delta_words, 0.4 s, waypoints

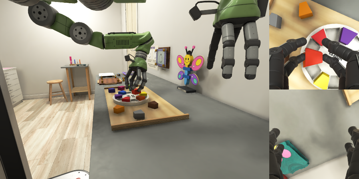R 213 40 324, 0 100 0, 28 0 96, 126, tips 18 -74 147, 18 74 147, -18 74 147, -18 -74 147. L -11 171 652, -26 89 -37, -65 12 75, 28, tips 18 22 146, 18 -22 147, -18 -24 147, -18 24 147. Base. Camera 258, 0 27 96, 100 2 0

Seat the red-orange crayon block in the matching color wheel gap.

R right 0i500500500m500500500r500500500 L left 9 down 6 near 18 tipnear 1 cw 25 open 1t500500500i500500499m500514496r500487496 B500500500
